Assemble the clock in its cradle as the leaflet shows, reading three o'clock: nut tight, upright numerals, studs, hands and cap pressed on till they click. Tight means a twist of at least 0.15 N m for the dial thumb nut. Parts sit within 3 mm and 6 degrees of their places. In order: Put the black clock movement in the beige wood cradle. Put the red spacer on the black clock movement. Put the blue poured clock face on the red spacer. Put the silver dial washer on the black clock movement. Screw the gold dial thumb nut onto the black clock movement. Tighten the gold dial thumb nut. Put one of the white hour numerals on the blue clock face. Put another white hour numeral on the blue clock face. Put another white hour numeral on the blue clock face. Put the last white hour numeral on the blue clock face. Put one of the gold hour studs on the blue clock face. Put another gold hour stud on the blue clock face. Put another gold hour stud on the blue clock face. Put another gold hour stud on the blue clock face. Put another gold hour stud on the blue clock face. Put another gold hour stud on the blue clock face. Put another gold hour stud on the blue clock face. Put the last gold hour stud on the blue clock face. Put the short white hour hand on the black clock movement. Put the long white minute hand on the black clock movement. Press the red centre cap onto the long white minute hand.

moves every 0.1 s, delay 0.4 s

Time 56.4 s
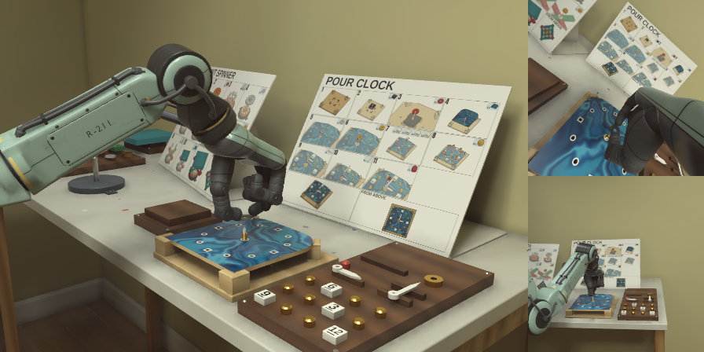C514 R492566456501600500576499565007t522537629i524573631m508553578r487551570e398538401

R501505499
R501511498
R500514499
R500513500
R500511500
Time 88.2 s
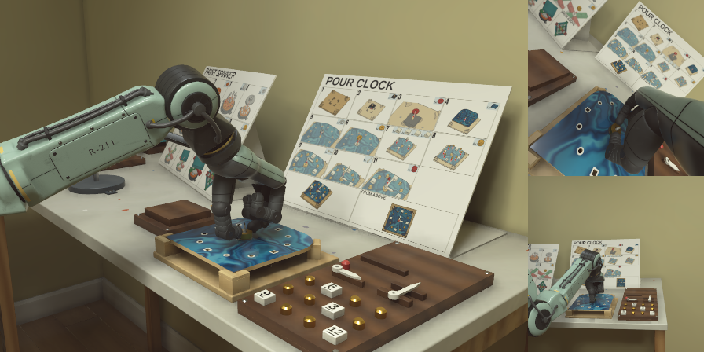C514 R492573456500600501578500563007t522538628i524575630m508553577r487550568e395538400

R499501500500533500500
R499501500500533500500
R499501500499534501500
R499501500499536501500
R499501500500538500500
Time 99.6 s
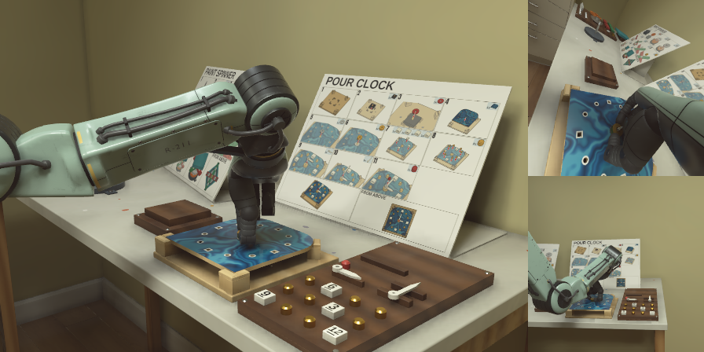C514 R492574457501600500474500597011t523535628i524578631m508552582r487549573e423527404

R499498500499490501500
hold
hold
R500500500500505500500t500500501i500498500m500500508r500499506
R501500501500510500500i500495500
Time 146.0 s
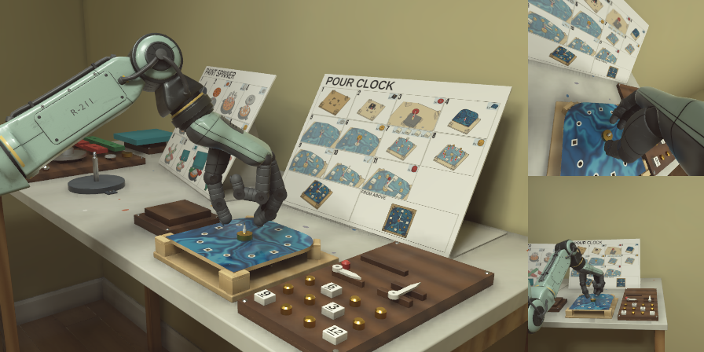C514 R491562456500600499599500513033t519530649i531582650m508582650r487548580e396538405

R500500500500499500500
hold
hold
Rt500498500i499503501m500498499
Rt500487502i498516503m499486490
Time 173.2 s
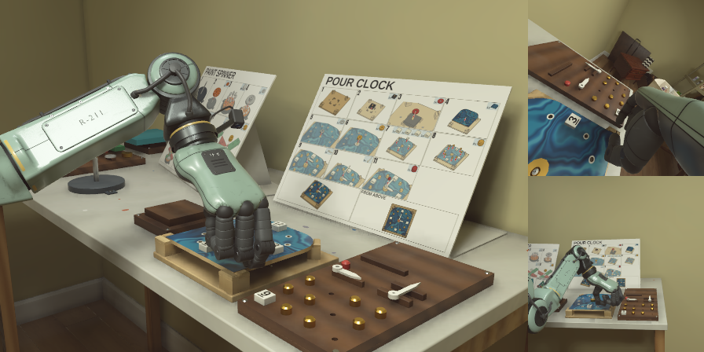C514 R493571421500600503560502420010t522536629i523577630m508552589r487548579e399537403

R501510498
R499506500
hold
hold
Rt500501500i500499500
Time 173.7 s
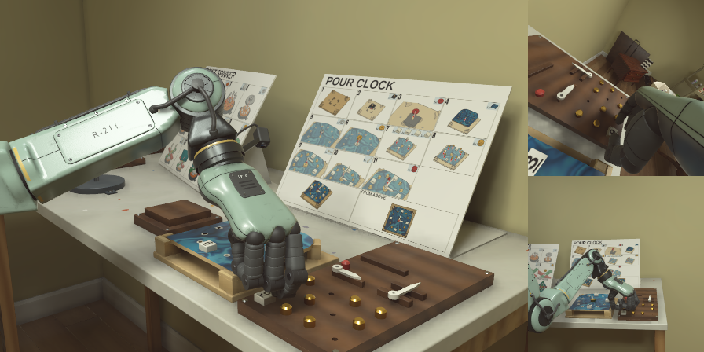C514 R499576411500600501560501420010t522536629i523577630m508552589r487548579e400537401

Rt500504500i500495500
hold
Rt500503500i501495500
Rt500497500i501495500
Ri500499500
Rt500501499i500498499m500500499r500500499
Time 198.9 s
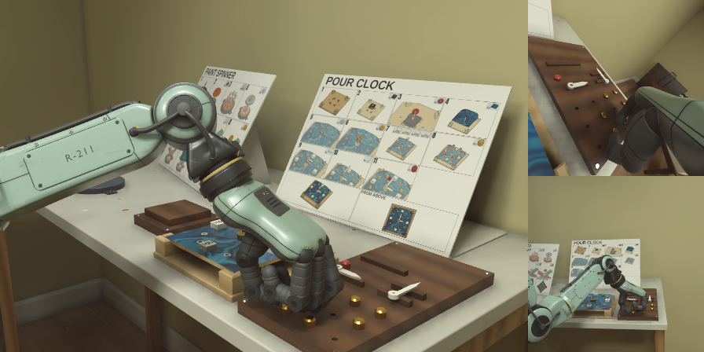C514 R506578404499600500591501458007t523538628i524576631m508553590r487548580e395539395

hold
Ri501495500
Rt499502500i500495500
Rt499502500i500495500
Rt500499500i500498500
Rt501501499i501498498m500500499r500500499
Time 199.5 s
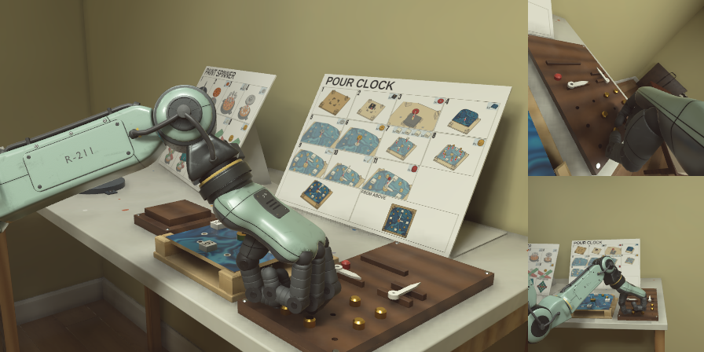C514 R506578404500600500591500458002t523540628i525571631m508553590r487548580e395539395

R500500500t501504498i501496497m500500496r500500497
R500496500i501497498r500500496
R500491502t500505498i500495498m500500496r500500496
R497489509t501506498i501495498m500500496r500500497
R494489519t501507497i501494497m500500496r500500497
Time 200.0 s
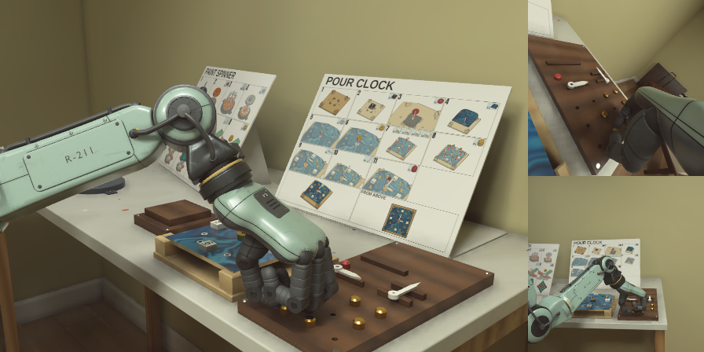C514 R506578404500600500591500458001t522540628i525568630m508553588r487548579e395539395

R490490533t501508497i501493497m500500496r500501497
R486491543500500501500
R484491548i502492496m500500496r500501497
R484491549501500501500
R486493543m500500497r500501497
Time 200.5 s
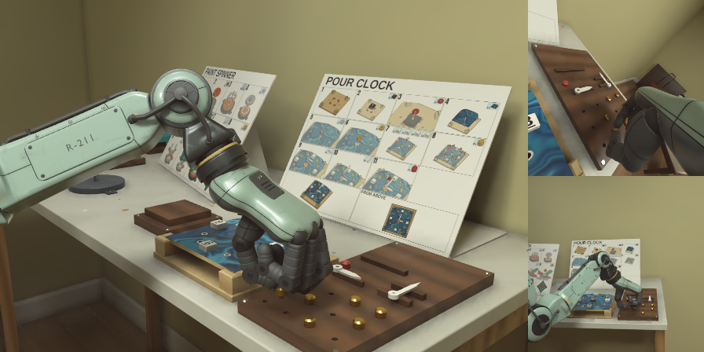C514 R504573413500600500591500458001t523541629i525568631m508553581r487549573e395539397

R489496534
R493502521
R497508509t501508496m500501499r500502499
hold
R500502500501500501500
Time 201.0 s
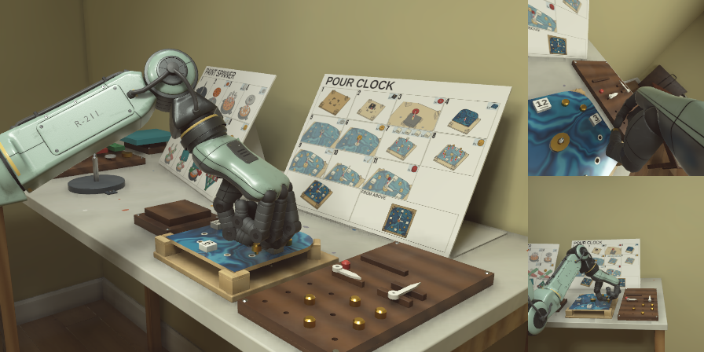C514 R496569436499600500591501458000t523541629i526568631m508553577r486550569e396538404

hold
hold
R500504500
R500508500
R500507499
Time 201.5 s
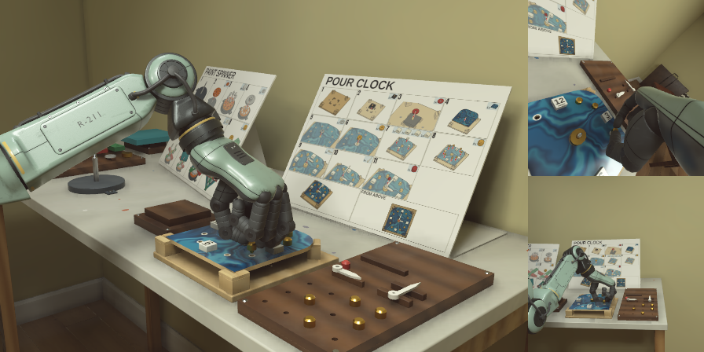C514 R495571439498600501591502458001t523541629i526568631m508554576r486552568e396538404

hold
hold
Rt501510496i501491495
R500502500t502513494i502488493
R500504500
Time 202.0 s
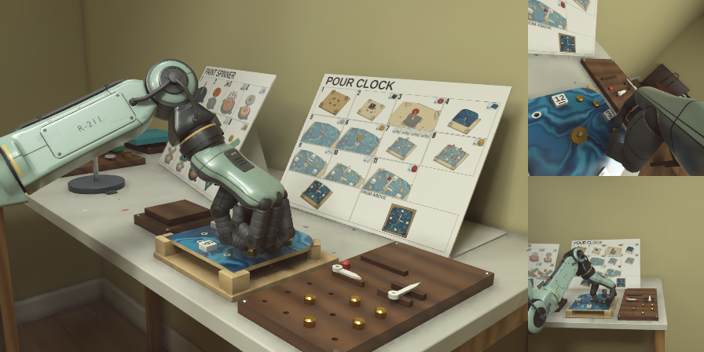C514 R495573439498600501591502458001t522541629i526568631m508554576r486552568e396538404

R500506500t502514494i501487493
R500508501
R500510501
R499511500
R499512500
hold
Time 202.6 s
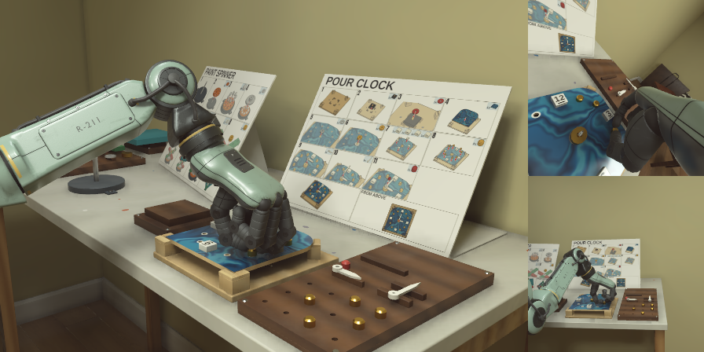C514 R495573439499600502591502458001t521541628i527567631m508554576r486552568e396538404

R499510500
R499507500
R499504500
R499502500
R499500500
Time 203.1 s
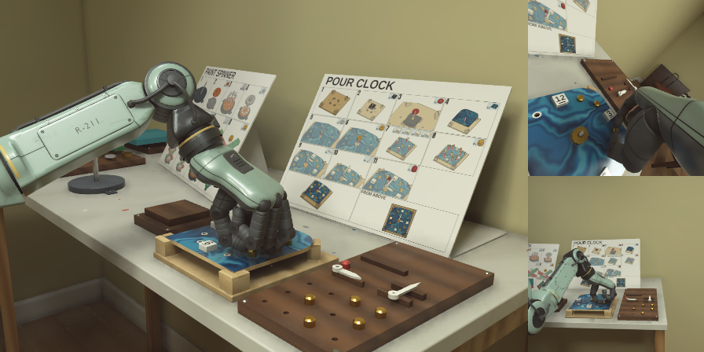C514 R495573439499600502591501458001t521541628i526568631m508554576r486552568e396538404

R500500500
R500500500
hold
hold
Rt501507497i500493496
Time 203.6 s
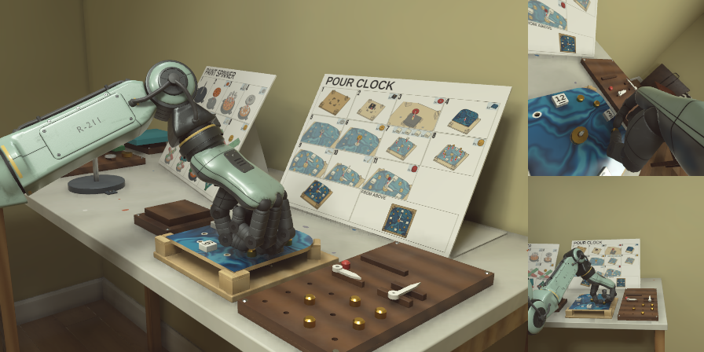C514 R495573439498600501591502458000t521541629i526568632m508554576r486552568e396538404

Rt500500499i500499500
Rt500499500i500501500
hold
Rt500498500i500502500
Ri500502500
Rt500495500i499506500m500499503r500499503
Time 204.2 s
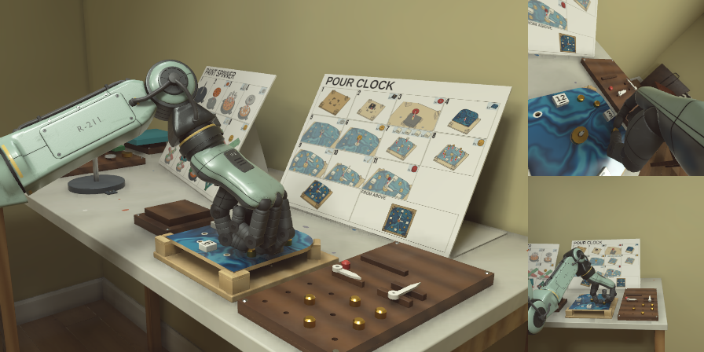C514 R495573439498600501591502458001t521541629i526568632m508554576r486552568e396538404

Rt501496500i499506499m500498508r500498506
Rt501499500i499504499m500498509r500499506
Ri499502499m500500508r500499506
R500497499i499500500m500501506r500498505
R501491498r500498505
R505490493
R512495483
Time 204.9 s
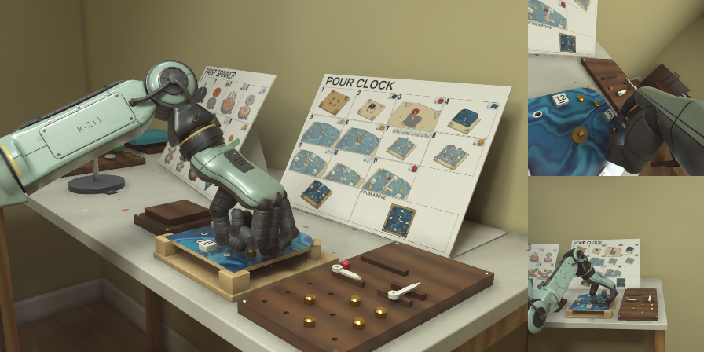C514 R495573439498600501591502458008t522536629i525575631m508552583r487550573e396538404

R519501472499500500500
R525505463499500499500
R527506459
R527506459
R524506466499500498500
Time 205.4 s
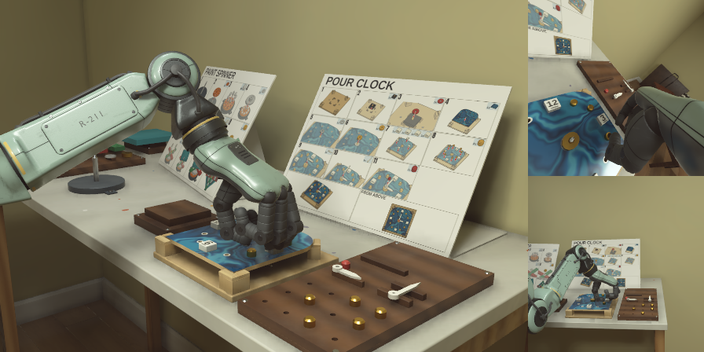C514 R499570433498600501591502458007t522537629i524575631m508553589r487548579e398537403

R517508475
R509510486
R503511494
R500510499
hold
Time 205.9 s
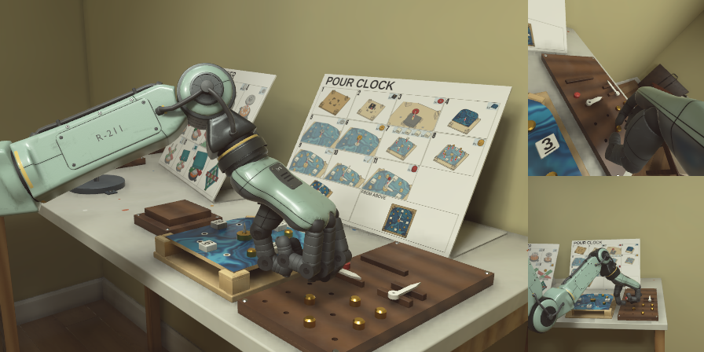C514 R512574413499600500591501458007t522537629i524575631m508553589r487548580e403536398

hold
R500500500
hold
Rt500503500i500496500
Rt500504500i500495500
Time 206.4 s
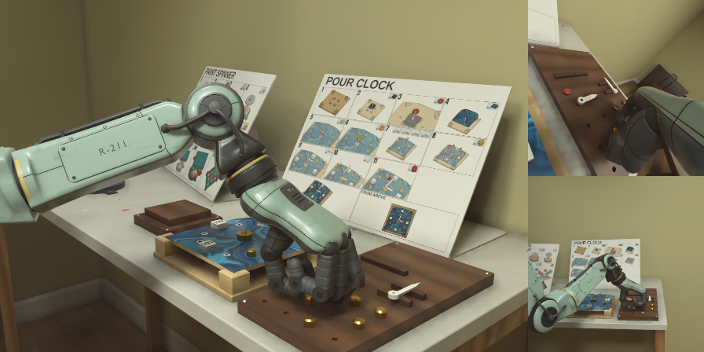C514 R514578411500600500591500458007t522537629i524575631m508553589r487548580e403537398

Rt500504500i501495500
Rt500503500i501494500
Rt500503500i501495500
Rt500499499i500499499
Rt501502497i501497497m500500499r500500498
Rm500500496r500500497
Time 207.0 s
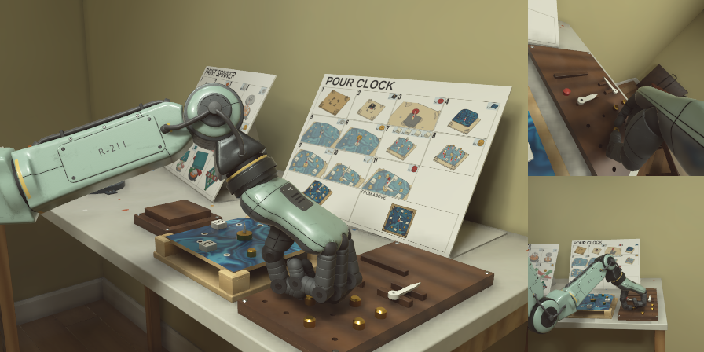C514 R514578411500600500591500458001t522541629i524569631m508553589r487548580e403537398

R500498500t500504498i500496498r500500496
R500493500t500505499m500500496r500500496
R497490503500498500500m500500496r500500497
R492490509500495500500t501504499i501496499m500500496r500500497
R485491516500491500500m500500496r500501497
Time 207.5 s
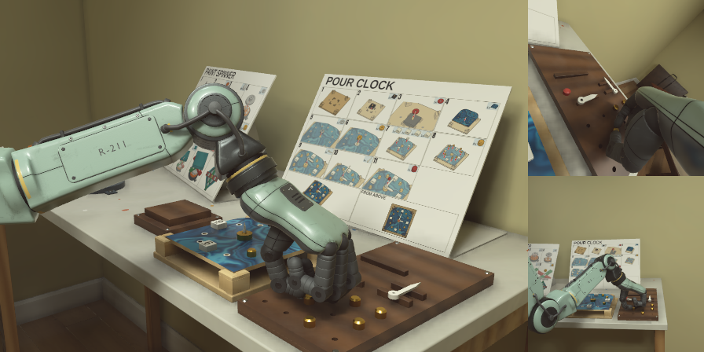C514 R514578411500600500591500458001t522541628i525568630m508553586r487548577e403537398

R479492522500487501500
R477494524500484501500m500500498r500501498
R478495523501482501500t500505498i500495497m500500498r500501498
R479496522501482501500m500501497r500501498
R480496521500482501500t501506497i501494496r500501498
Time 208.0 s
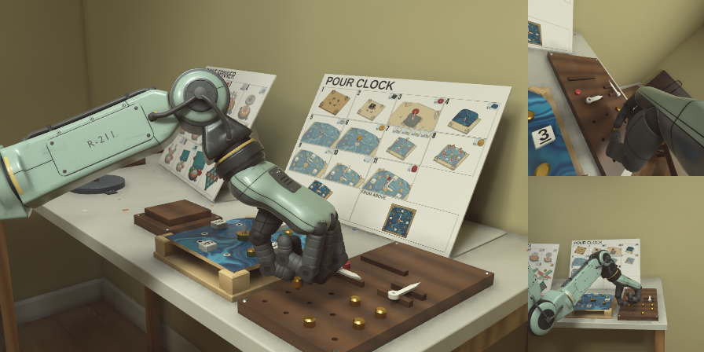C514 R508573417500600500596500471000t522541629i525568631m508553580r487549571e398538398

R479496522500482501500t501507497i501493496r500501498
R478495523501482501500t501508497m500500499
R478495523501484501500t501508496
R479496523501486501500
R483500518501490501500
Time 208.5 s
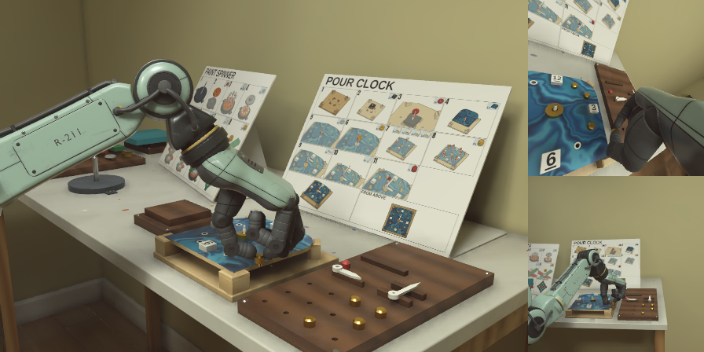C514 R496570430499600499600501504001t522541629i524568631m509554577r486551568e390540396

R491506509500495501500
R497508503t500507497
Rt500504498i501496498
R500501500501500500500m500500501
Rr500500501
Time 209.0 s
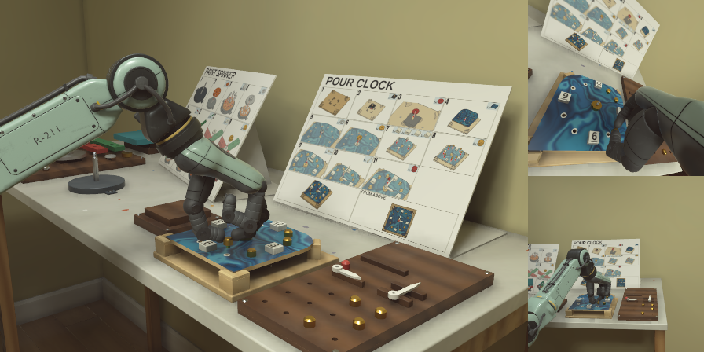C514 R486570440498600499596502526001t522541629i524568631m509554576r486551568e385541395

Rm500500502
R500502500r500499502
R501506500
R500506500
R500503500
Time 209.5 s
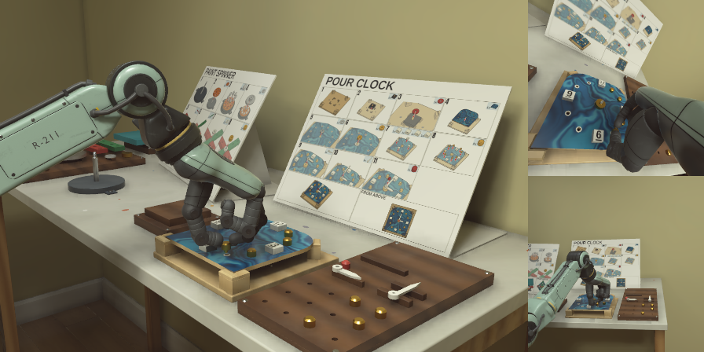C514 R486571440498600500596502527001t522541629i525568631m509554577r486551568e385541395

hold
hold
R500501500m500499501
R500502500t501506498i501494497m500500499r500501499
R500503500
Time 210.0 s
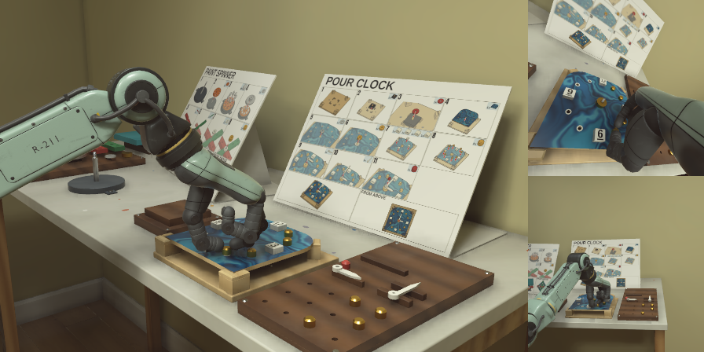C514 R486573440498600500596502526001t522541629i525568631m509554578r486550570e385541395

R500505500t501507497i501493496m500501498r500501498
R500507500t501509496i501492495
R499509500t502510496i502491495
R499511500t502512496i502490495m500500499
R500511500t502512495i502489494
Rt502513495i502488494
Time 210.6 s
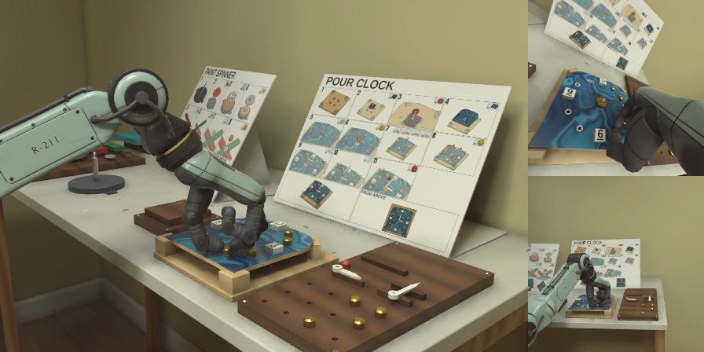C514 R486573440498600500596501526001t522541629i524568631m509554577r486551568e384541395

R500509500
R499506500
R499503500
R499500500
R500499500
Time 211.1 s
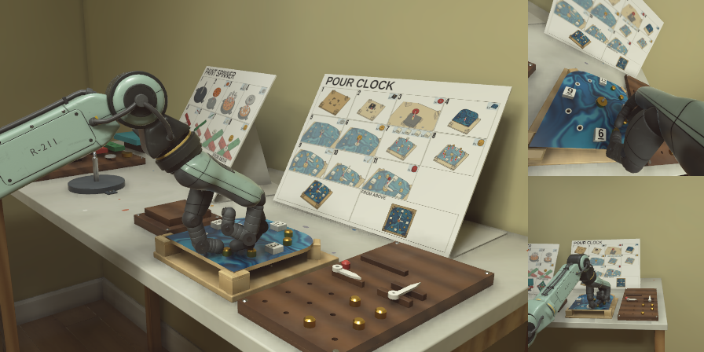C514 R486574440499600500596501526002t522540628i525568630m509554576r486552568e384541395

R500499500
Rt502509496i502491495
Rt501506497i501494497r500500499
hold
Rt501504498i501495498
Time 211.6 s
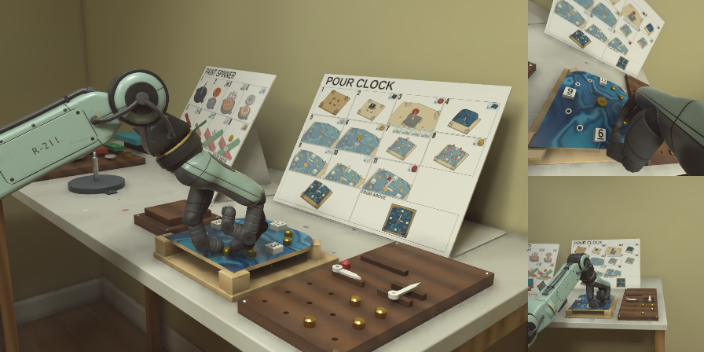C514 R486573440498600500596502526001t522541629i525568631m509554576r486552567e384541395

Rt500502499i500498499r500500501
Rt500499500i500501500r500500501
hold
Rt500499500i500502500
Rt500497500i499504500m500499503r500499503
Rt500496500i499506500m500499507r500499506
Rt500497500r500499506
Rt501499500m499500507r500499506
Rm499500507r500499505
R500499500i500500499m500499506r500498505
R500494499m500500503r500499503
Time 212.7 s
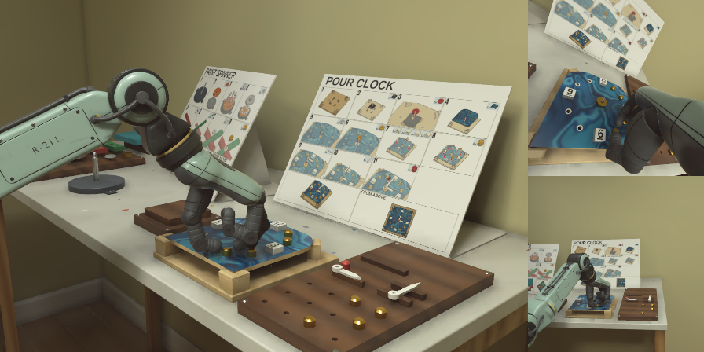C514 R486573440498600500596502526007t522537629i524574631m509553582r487550573e384541395

R501489497
R506492490m500500501
R513497481
R519501471
R523503463500500499500
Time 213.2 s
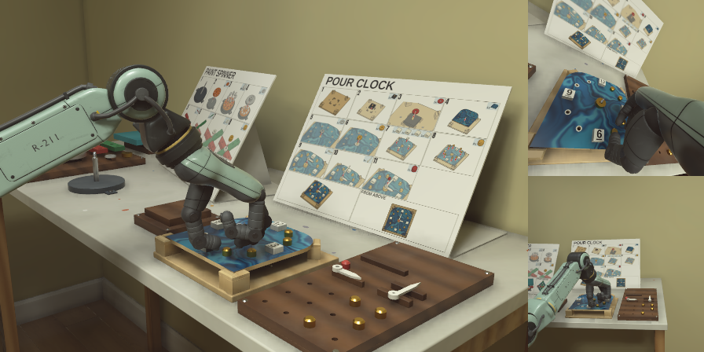C514 R486571439498600500596502526008t523537629i524575630m508553589r487548579e385541395

R525504460
R526503459
R526503459
R525504459500500499500
R524504461
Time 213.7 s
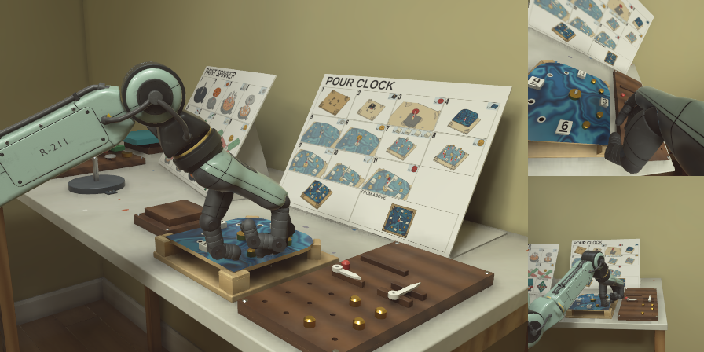C514 R497571423499600500596501527007t523537629i524575630m508552590r487548579e390540393

R522504465
R516505475
R510508484
R504510493
R501510498
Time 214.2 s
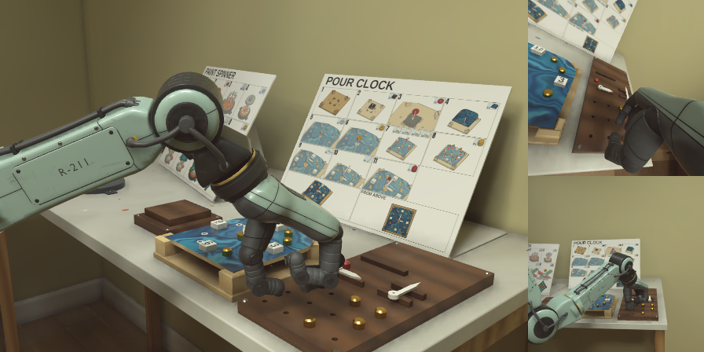C514 R510573401499600501596501527007t523537629i524575630m508552590r487548579e400538389

R500507500
hold
hold
hold
Rt499503500i500497500
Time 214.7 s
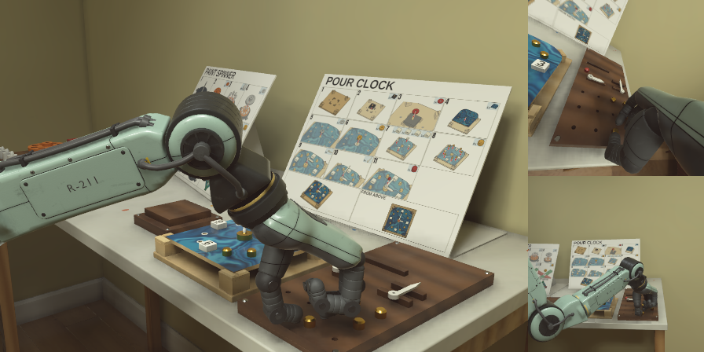C514 R513578397499600500596501527007t523537629i524575630m508552590r487548579e402537388

Rt500504500i501495500
Rt500504500
Rt500503500i501495500
Rt500502500i500495500
Rt500498500i500495500
Rt500500499i500499499
Rt500504498i500497498m500500498r500500498
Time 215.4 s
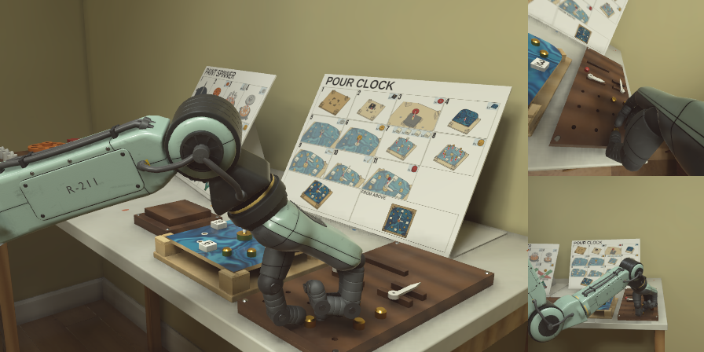C514 R513578397500600500596500527001t523541629i525570630m508552590r487548579e402537388

Rt501507497i501495497m500499496r500500496
Rt501507497i501494497
R500498500t501508497i502493497m500500496r500500496
R500494500m500500496r500500497
R497490504m500500496r500500497
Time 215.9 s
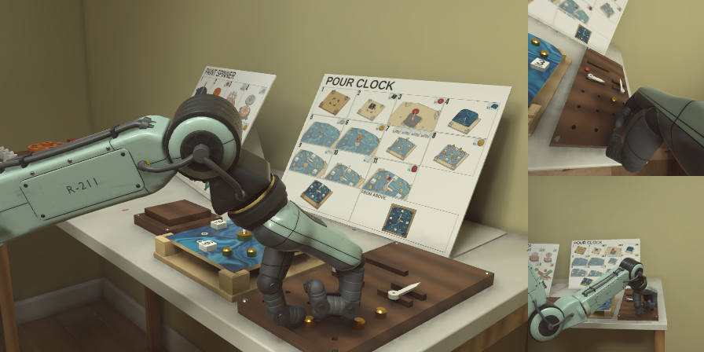C514 R513578397500600500596500527000t522541629i524568631m508552588r487549577e402537388

R493490510i501492496m500500496r500501497
R486492520
R479493531m500500496r500501497
R475493538
R472494542m500501497r500501497
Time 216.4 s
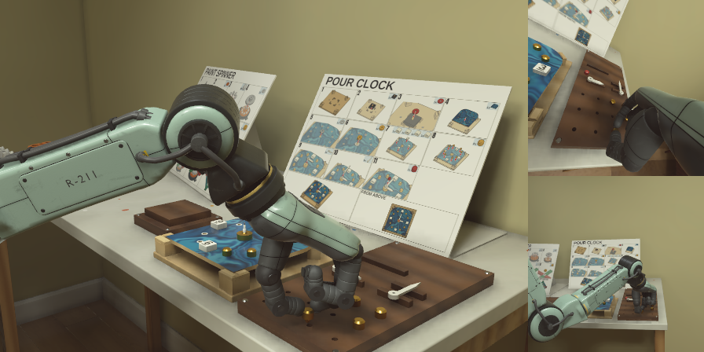C514 R512574399500600500596500527000t522541629i526568631m508552581r487549572e401538389

R471494542500500501500
R472493542
R472494542m500501499r500501499
R471494543
R471495542
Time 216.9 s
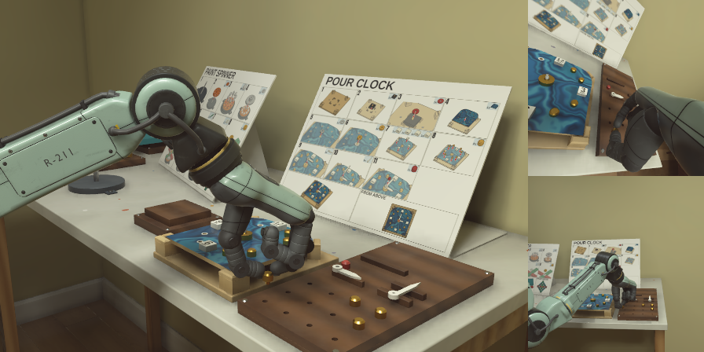C514 R498571419500600499596500526000t522541629i526568631m508553577r487550568e390540393

R472497542500500502500
R474500539
R478501533
R485504523
R492508512
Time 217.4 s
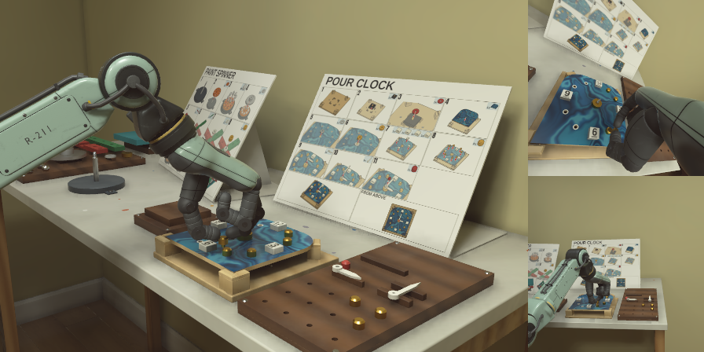C514 R482568443499600499597501526001t522541629i526568631m508554576r486551567e383541395

R497508504
R500504500
hold
hold
hold
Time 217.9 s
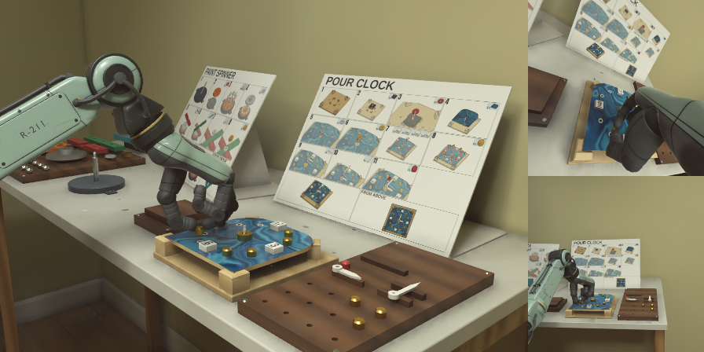C514 R475570453498600499596502526001t522541629i526568631m508554576r486551567e381541396

R500504500
R500507500
R500506500
hold
hold
hold
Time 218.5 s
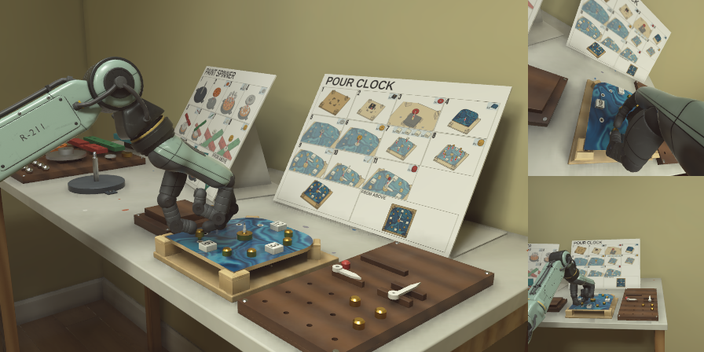C514 R475572453498600499596502526001t522541629i526568631m508554576r486551567e381541395

R500501500t502509496i501491495
R500502500t502513494i501488493
R500503500t503513494
R500505500t502514493i502487493
R500508500
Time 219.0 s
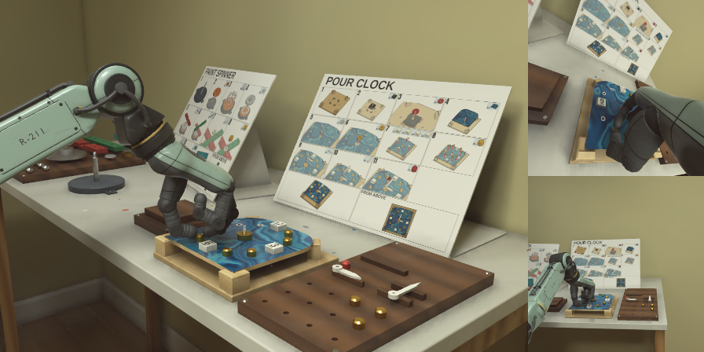C514 R475573453498600499596502526001t522541629i526568631m508554576r486551567e381541395

R500510500
R500511500
R499512500
R499511500
R499510500
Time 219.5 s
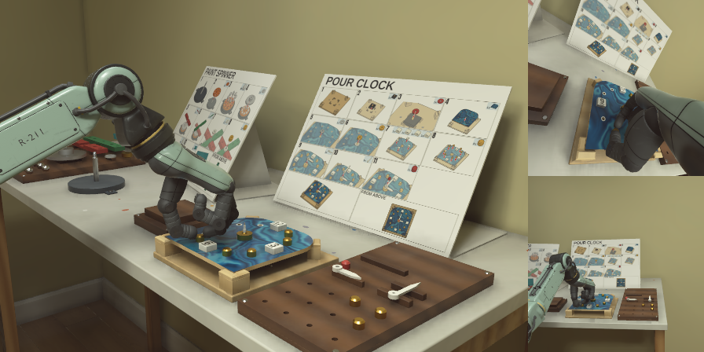C514 R475573453498600500596502526001t523541629i524568631m508554576r486551567e381541395

R499507500
R499503500
R499501500
R499500500
R499499500
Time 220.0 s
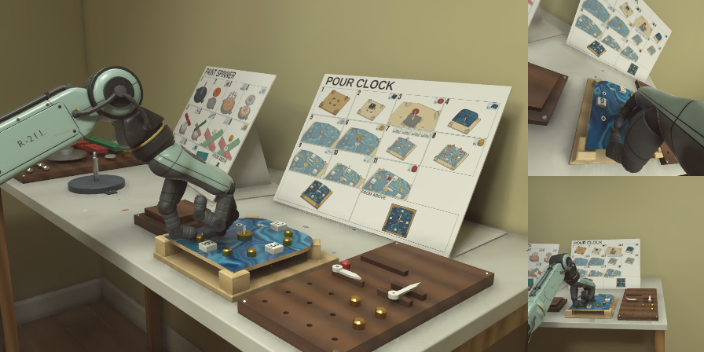C514 R475573453499600500597501526001t523540628i525568630m508554576r486551567e381541395

hold
R500500500
hold
Rt501511495i502490495
Rt500504498i500496498
Rt500499500i500501500
hold
Rt500498500i500502500
hold
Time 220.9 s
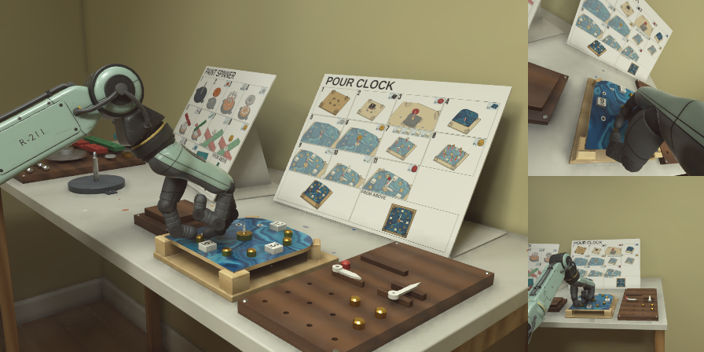C514 R475573453498600499596502526002t522540629i524569631m508554576r486551567e381541395

Rt500496500i499506500m500499506r500498505
Ri499506499m500499507r500499506
Rt500499499m500500507r500500508
Rm500500507r500499507
R500499500m500500507
R501494499r500498504
R504489497500501500500
R512491490500503500500
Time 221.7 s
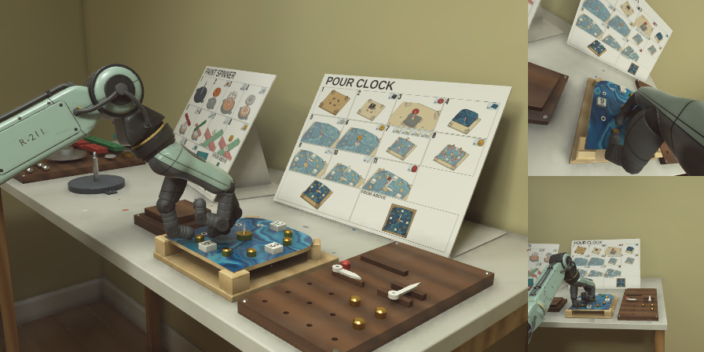C514 R475573453498600499596502526008t522537629i524575630m508553584r487550576e381541395

R522496483500506500500
R531500475500510500500
R537502469500513499500
R540502467500516499500
R540502467499517499500
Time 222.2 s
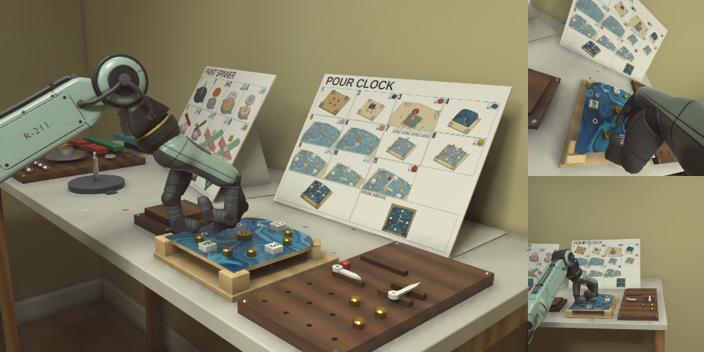C514 R480570449498600500598502521008t522537628i524575630m508553589r487548580e384541396

R541502467499518499500
R540503467499518498500
R540503467499518498500
R540503467499517499500
R539503469500515499500
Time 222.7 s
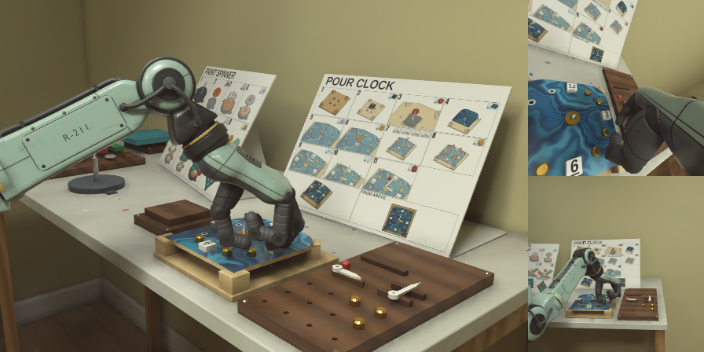C514 R502571431498600500600502492008t522537628i524576630m508553589r487548580e396538399

R537504471499513498500
R528505477499509498500
R518507485499506499500
R509510493
R502511498
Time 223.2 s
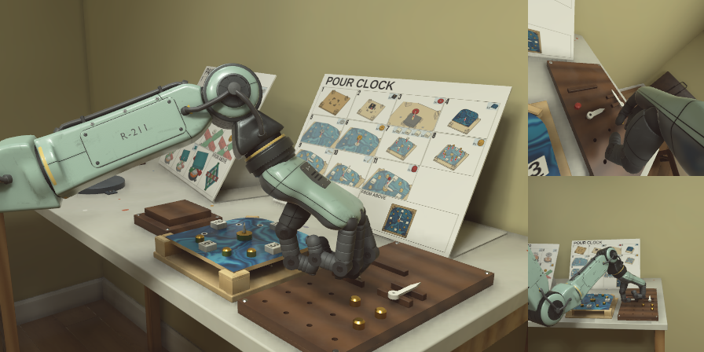C514 R523573414499600501593501463008t522537628i524576630m508553589r487548580e412533400

R500507500
hold
hold
Rt500501500i500498500
Rt500504500i501495500
